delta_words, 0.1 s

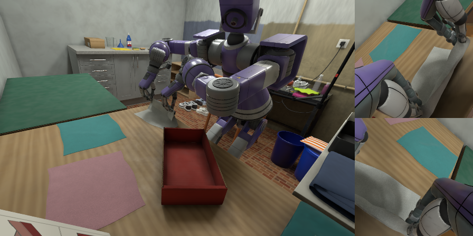R -118 330 844, 19 96 18, -69 26 -67, 0, tips 12 38 124, 21 49 125, 4 51 126, -13 47 122. L -8 328 732, 13 99 4, 95 -14 29, 0, tips 14 -39 125, 20 -52 126, 3 -50 125, -13 -47 121. Base. Camera 406, 4 46 89, 100 -8 0

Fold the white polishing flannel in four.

R left 1 down 3 near 2 tipnear 1 ccw 1 tipleft 1t505520493i499489496m501492496r500500500 L down 3 ccw 1 tipleft 1t502479492i499514494m501506497r500500500 B500500500
